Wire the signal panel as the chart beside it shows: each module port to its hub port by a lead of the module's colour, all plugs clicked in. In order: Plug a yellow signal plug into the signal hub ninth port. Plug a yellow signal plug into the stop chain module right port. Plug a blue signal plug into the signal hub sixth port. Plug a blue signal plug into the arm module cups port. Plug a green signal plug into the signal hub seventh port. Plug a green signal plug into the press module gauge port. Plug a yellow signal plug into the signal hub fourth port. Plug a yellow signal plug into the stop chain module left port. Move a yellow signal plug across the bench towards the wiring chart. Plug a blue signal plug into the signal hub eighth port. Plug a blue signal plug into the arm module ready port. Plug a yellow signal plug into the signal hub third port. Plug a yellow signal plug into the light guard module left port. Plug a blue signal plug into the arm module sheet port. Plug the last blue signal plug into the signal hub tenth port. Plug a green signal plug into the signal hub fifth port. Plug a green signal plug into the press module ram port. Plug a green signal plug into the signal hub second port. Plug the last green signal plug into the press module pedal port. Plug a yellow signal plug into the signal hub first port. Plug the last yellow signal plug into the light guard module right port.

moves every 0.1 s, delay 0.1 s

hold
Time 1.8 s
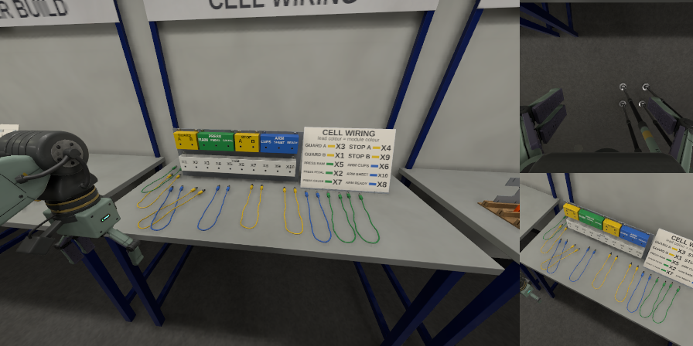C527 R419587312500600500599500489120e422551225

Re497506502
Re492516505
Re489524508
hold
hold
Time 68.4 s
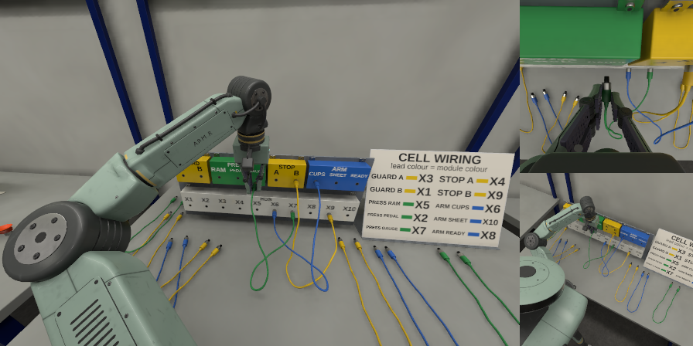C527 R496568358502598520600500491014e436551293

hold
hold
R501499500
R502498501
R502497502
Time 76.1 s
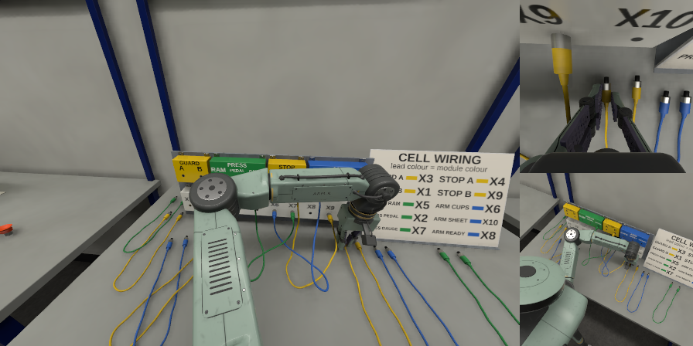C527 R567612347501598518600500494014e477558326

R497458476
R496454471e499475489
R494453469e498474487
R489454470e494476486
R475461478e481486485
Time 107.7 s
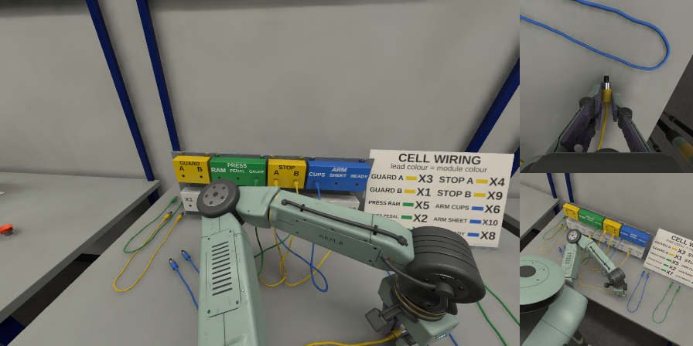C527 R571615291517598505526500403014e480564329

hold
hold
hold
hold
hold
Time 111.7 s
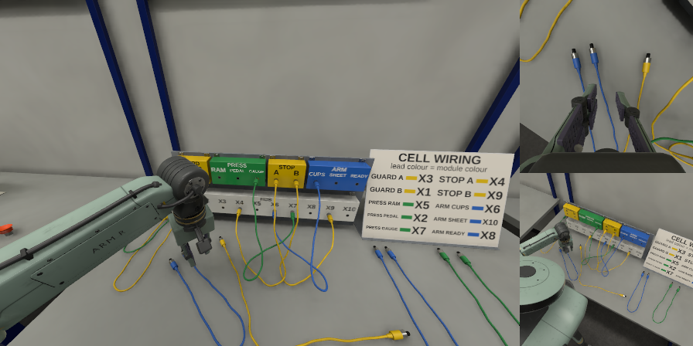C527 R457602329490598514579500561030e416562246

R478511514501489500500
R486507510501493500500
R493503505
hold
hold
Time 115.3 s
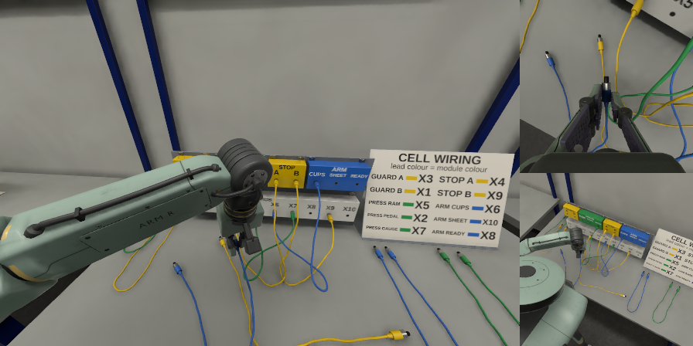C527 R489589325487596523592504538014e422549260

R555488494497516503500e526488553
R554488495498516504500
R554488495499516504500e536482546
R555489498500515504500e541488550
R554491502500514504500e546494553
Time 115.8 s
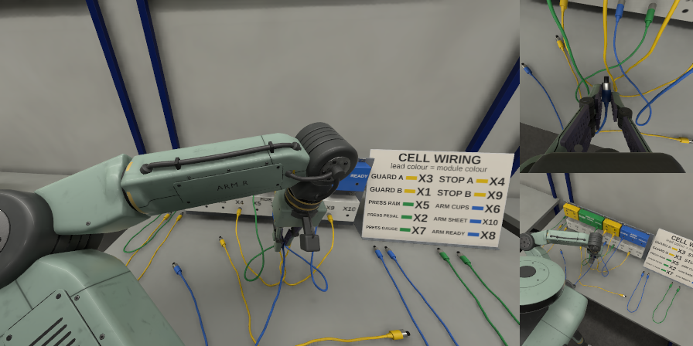C527 R517582322486596524599512510014e437540285

R553493507502513505500e550494547
R554494511503513505500e554497545
R554497515505512505500e556499539
R552499519506511505500
R549501525507512505500e551501526
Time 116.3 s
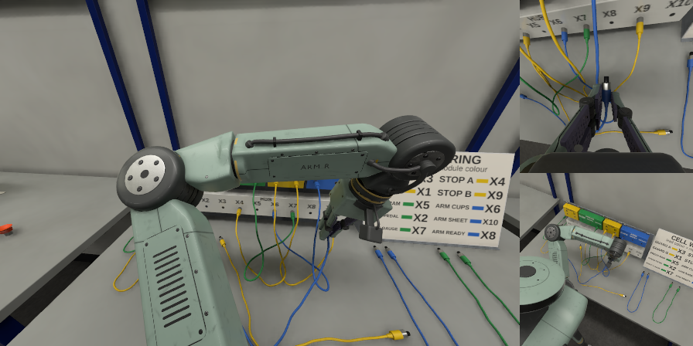C527 R545579327483593531597522489014e463537309

R543503531507512506500e546509525
R525509541505511508500
R504516546504508510500
R484523542501502510500
R475528533499495511500
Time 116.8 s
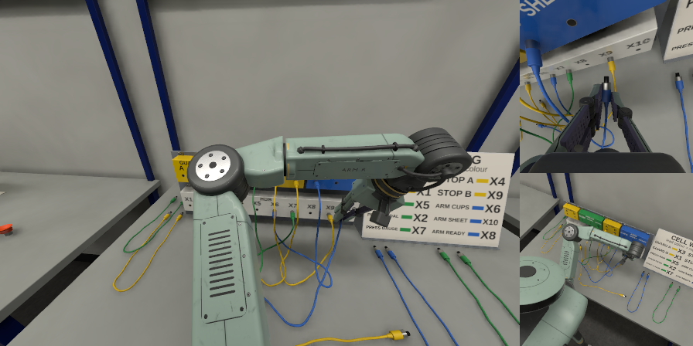C527 R558583346476588542590537475014e483540319

R473529522497489510500
R477525513496487508500
R482519507496488505500e503504503
R487514504497491504500e502496498
R491510501498494503500e502495498
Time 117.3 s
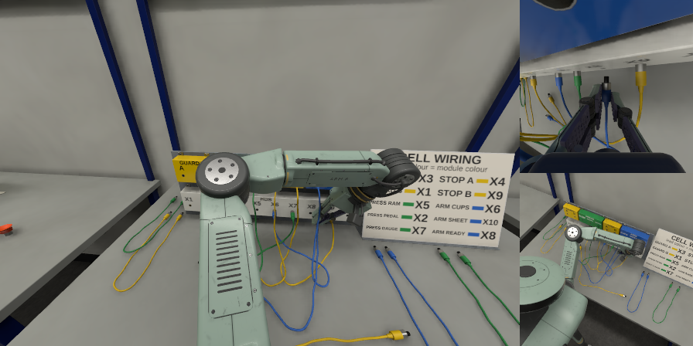C527 R547596354457585530587548488014e484545322

R494507501499495502500
R497503501
hold
R499500500
hold
hold
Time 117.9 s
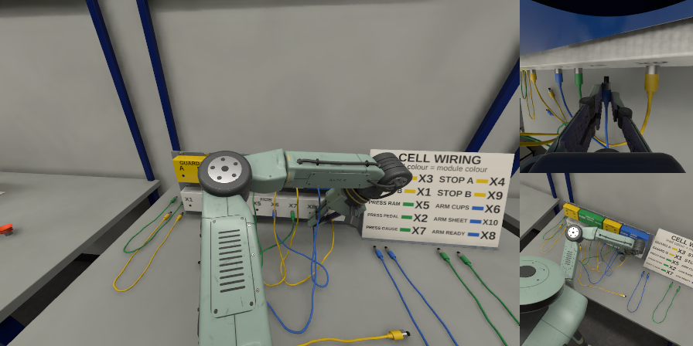C527 R544599355453584526586550492014e484544322

R500501501
R501502503
R501501505
R501500506
R501500506
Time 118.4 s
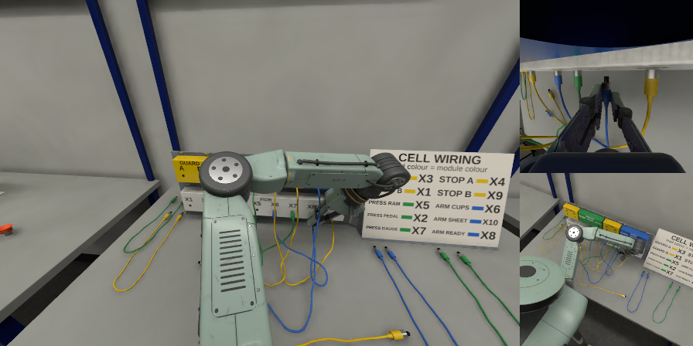C527 R545599356453584526586550492014e484545322

R501500506
R501500506
R500500506
R500500506
R500500507
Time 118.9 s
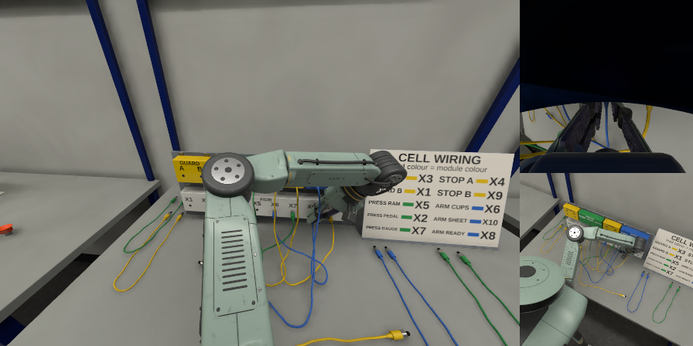C527 R545599359453585526586550492014e485545323

R501500508
R501501509
R501501509
hold
hold
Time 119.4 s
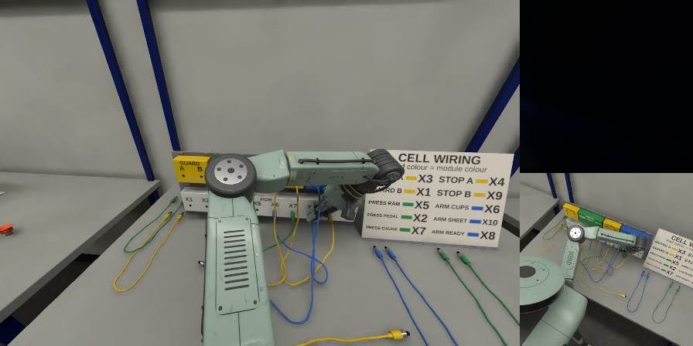C527 R545599361453585525586550492014e486546324

R500501503
R500501501501501499516
R500501500
hold
hold
hold
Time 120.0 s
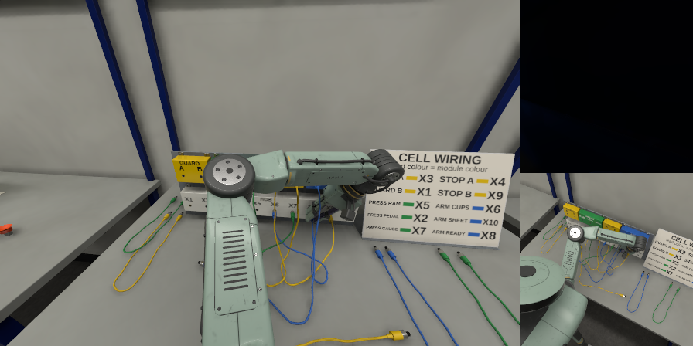C527 R545599361454585526586550492028e486546324

hold
R500499500
R503493498
R508486495501501499500e505490496
R511483492503505498500
R512483490505508497500
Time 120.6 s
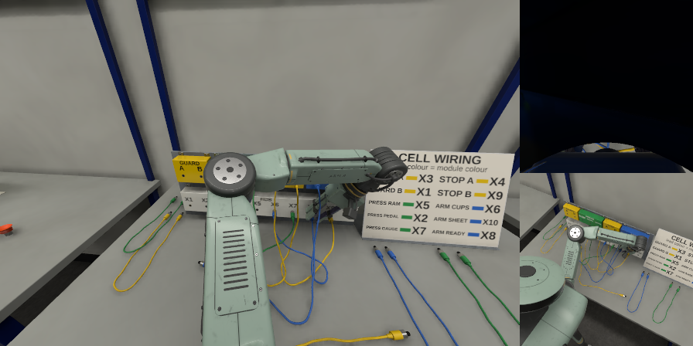C527 R546597360454585526587549492030e487544323

R511486490506510496500
R511488490507510495500
R512487488508511494500
R514484484507511492500
R518481477503505490500
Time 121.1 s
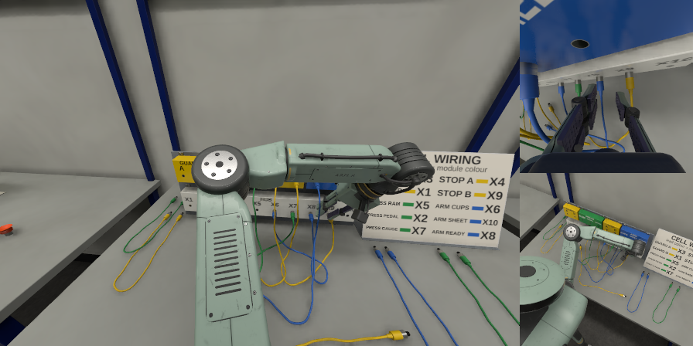C527 R553589354467584543588544482030e483540319

R519479470498496488500e502492495
R509483465495489489500e501492494
R495489462494486490500e492494493
R480496461495484492500e480497491
R470500459496483492500e470498488
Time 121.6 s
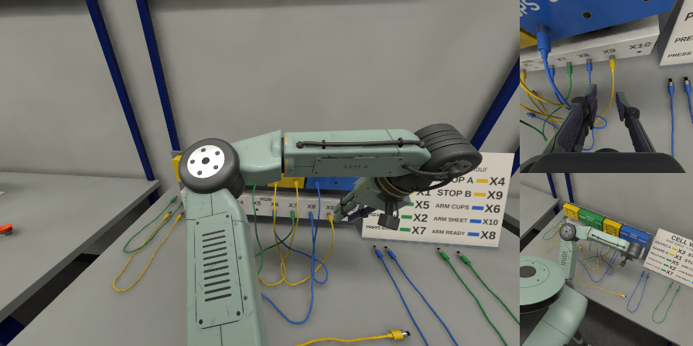C527 R558580339480589541596527489030e480536316

R463503462496482493500
R458505468496481494500
R454506477497481495500
R452507485497481496500
R451508493497481497500
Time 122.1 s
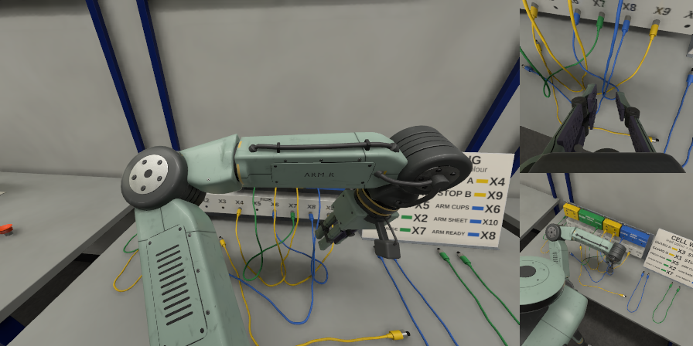C527 R539581321481593530597514518030e462538309

R450509498496481497500
R449509500496481497500
R449509501497481498500e459515466
R449509502498481498500e462504453
R448509502498481497500e464505449
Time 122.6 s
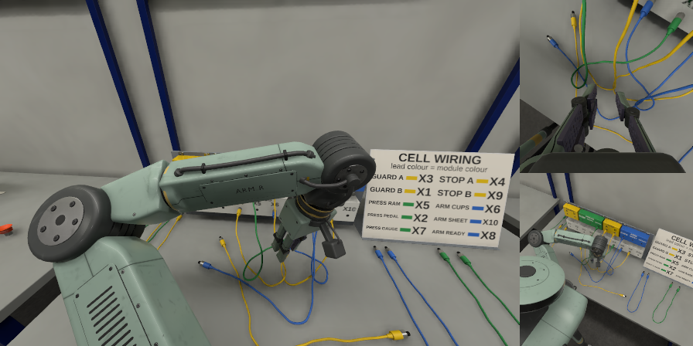C527 R514586319479596519587509548030e439547295

R449509502498481497500e469511455
R450512504499481497500e474506451
R453516507500481497500e480506455
R456519509501481497500e483512463
R459524512501481497500
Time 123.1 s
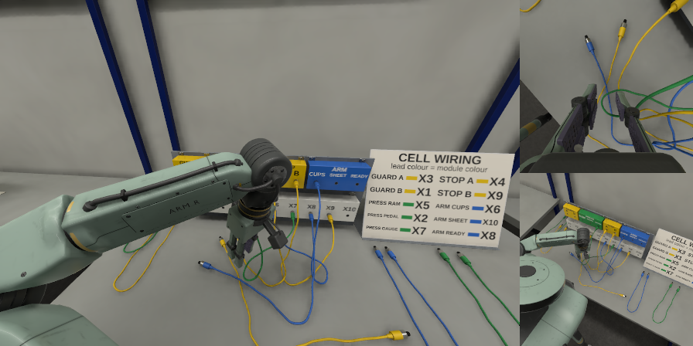C527 R488592321480598510566506575030e424551270

R462526514502482497500
R467526515502484497500e491512481
R471524514503485498500e497498480
R480518511502489499500e500493486
R488511507502493500500
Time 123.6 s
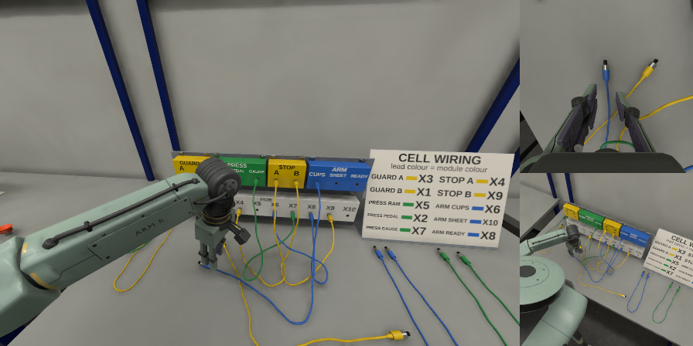C527 R469605328484598506540501592030e419557258

R494505504
hold
hold
hold
hold
R498507501
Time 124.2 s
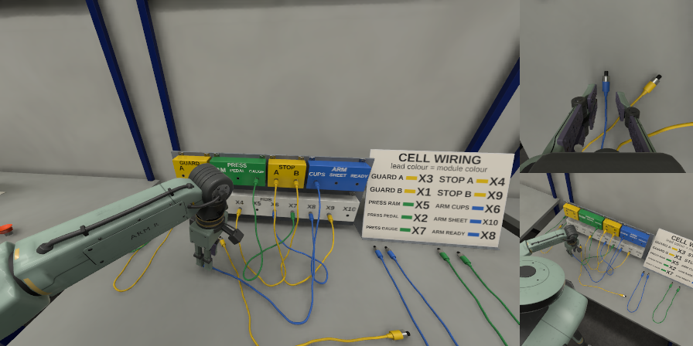C527 R465607329483598507535499594030e418557256

R497514501499501500500
R496520501
R496519502
R497514501
R499508500
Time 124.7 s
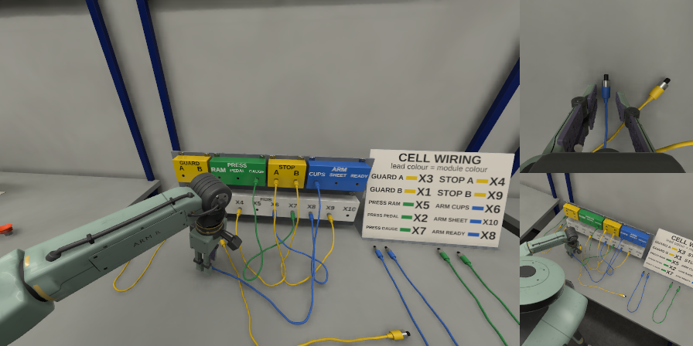C527 R464614330483598506535500594030e417561256

R500503500
R500501500
R500502500500501500470
hold
hold
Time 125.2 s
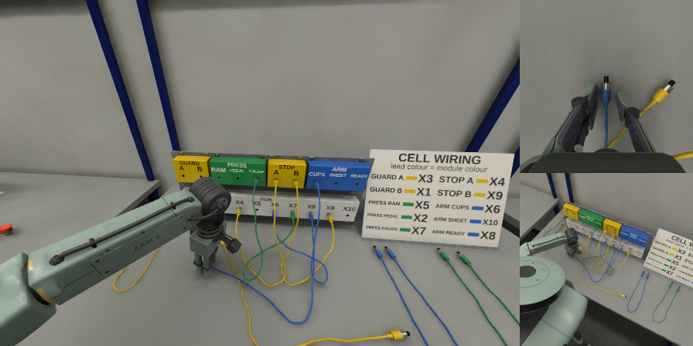C527 R463616330483598506536500593029e417562256

hold
hold
hold
hold
hold
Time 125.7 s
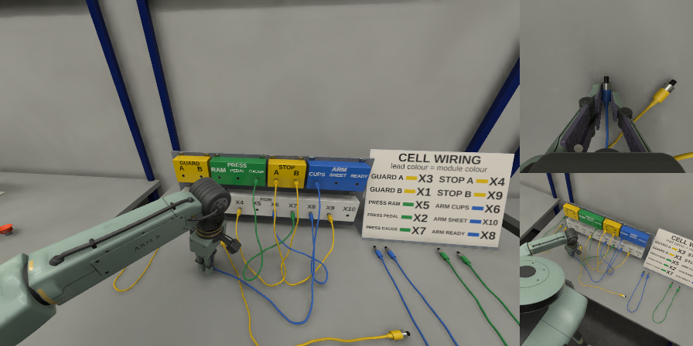C527 R463616330483598506536500593014e417562256

Re502493498
Re505483495
Re507478494
Re508477494
R500495500
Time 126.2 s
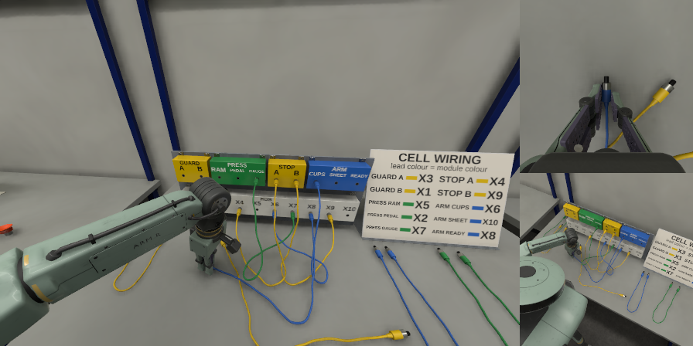C527 R463616330483598506536500593014e419556255

R501487498501502500500e501497496
R502479491500507500500
R503476483500513500500
R503476479500517500500
R504478477500519500500
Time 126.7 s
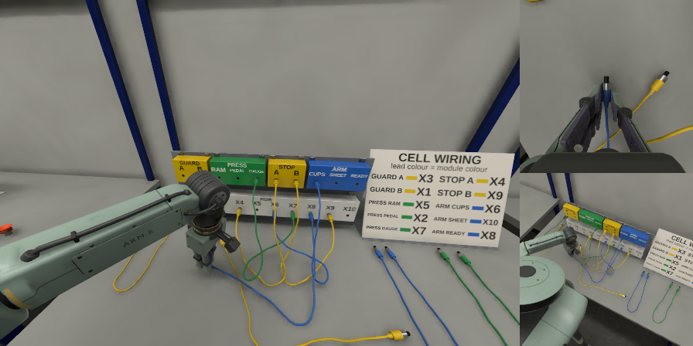C527 R464609327484598509545500589014e419553250

R504481477499519500500
R503483478499519501500e500501477
R504483478499519500500e502499477
R507483478499519500500e500503480
R511483479500519500500
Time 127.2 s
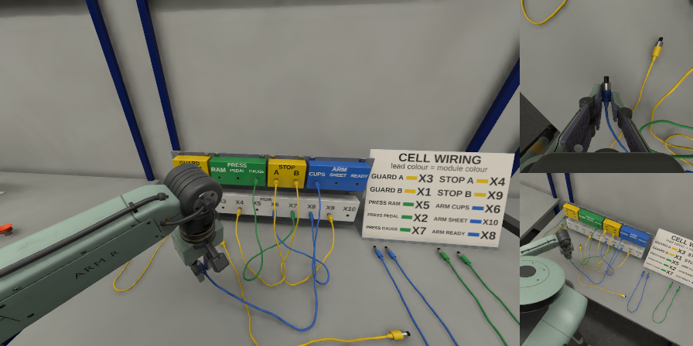C527 R466599315487598514573500569014e419555237

R515483481500519500500
R522482482499519500500
R530481484499519500500
R540481487499518500500e503485520
R549482490499517499500e508476529
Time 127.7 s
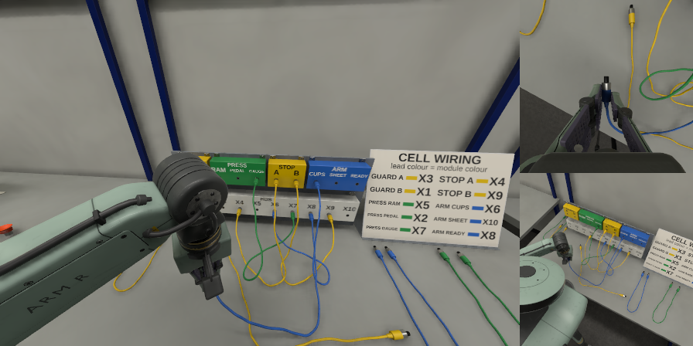C527 R476589305492598518591500540014e418557235

R555484495499514499500e510474544
R558486498499512499500e513479562
R557488501500510499500e518486575
R558488502500509499500e526485576
R559488502500509499500e535481571
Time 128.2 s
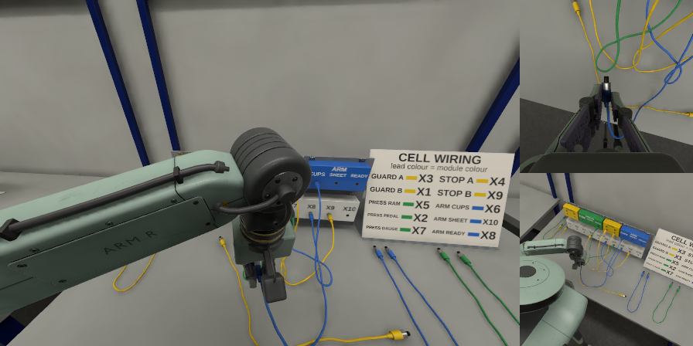C527 R503581302496598518598501517014e424546260

R559488502500508499500e541478560
R559488504500508499500e547485561
R557488508500508499500e552495565
R556489514500508499500e555501561
R554490520500507499500e554499547
